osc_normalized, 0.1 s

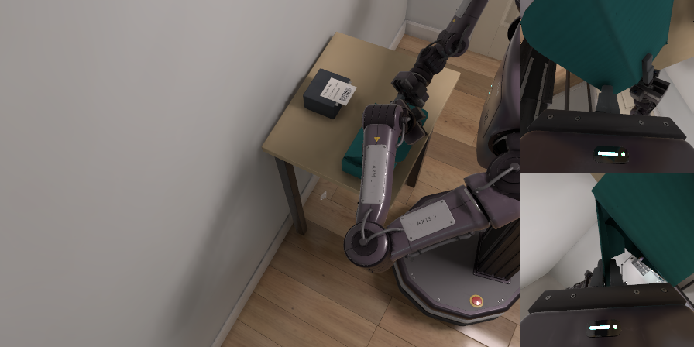R 349 -85 968, 33 94 -12, -61 12 -78, 9. L 278 -43 1020, -26 -54 -80, 70 -67 23, 0. Base. Camera 271 695 2184, 28 -37 -88, -93 -33 -16

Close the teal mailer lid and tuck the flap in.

[0.000, 0.000, 0.000, 0.000, 0.000, 0.000, 1.00, 0.008, -0.005, -0.055, 0.039, -0.077, 0.077, 1.00, 0.000, 0.000, 0.000]
